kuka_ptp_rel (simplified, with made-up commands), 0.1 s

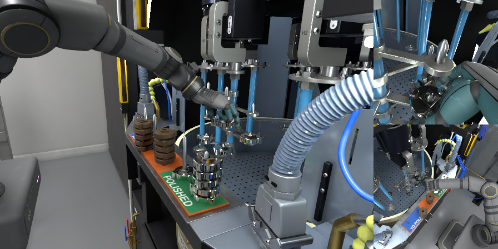R joints 44 49 68 92 82 -56 -49, 647 -26 986, 49 24 -84, 44 -90 0, 42, tips 12 2 104, 13 76 106, 5 37 62. Torso joints 524. Base. Camera 283 -549 1163, 41 86 -29, 90 -43 1

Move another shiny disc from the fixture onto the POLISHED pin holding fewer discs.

GRIP(29.2)
SET_thumb({thumb_x 0.0, thumb_y 5.0, thumb_z 0.0})
SET_index({index_x 0.0, index_y -6.0, index_z 0.0})
